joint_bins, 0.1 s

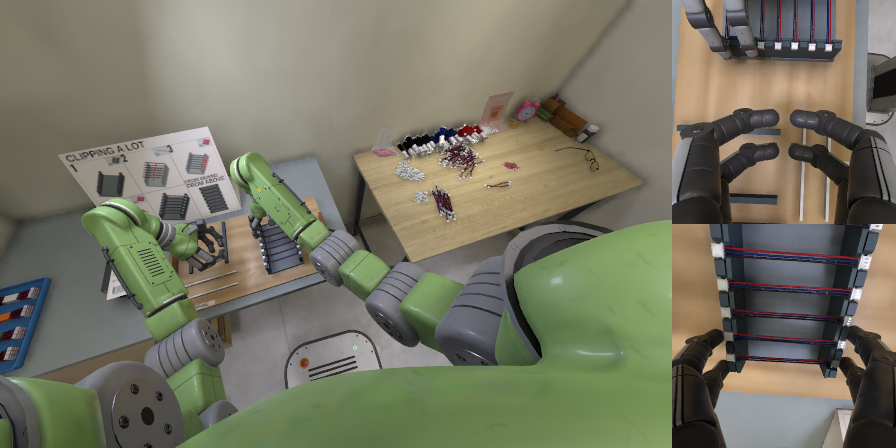R joints -31 31 24 52 129 136 59, 552 85 57, 0 0 -100, -19 98 0, 120, tips 18 -67 146, 18 69 147, -18 68 147, -18 -67 146. L joints 23 -17 72 58 133 165 100, 465 247 100, 4 -43 -90, -100 -9 0, 9, tips 18 12 131, 18 -12 131, -18 -12 131, -18 12 131. Torso joints 682. Base. Camera 101 -16 714, 51 -14 -85, -25 -97 0

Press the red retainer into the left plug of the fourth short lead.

128 128 128 128 128 128 128 249 128 127 128 128 128 128 128 127 128 128 128 128 128 128 128 128 128 128 128 17 128 128 128 128 128 128 128 128 128 128 128 128 128 128 128 128
